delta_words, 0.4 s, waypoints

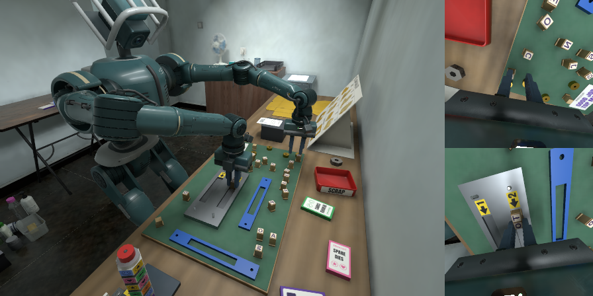R 25 461 554, 0 100 0, 90 0 -43, 16. L 278 439 716, 0 100 0, -96 0 29, 26. Base. Camera 511, -1 51 86, 100 2 0

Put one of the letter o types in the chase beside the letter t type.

R up 1 tipaway 0 open 10 L left 8 up 1 away 6 cw 5 B500500500
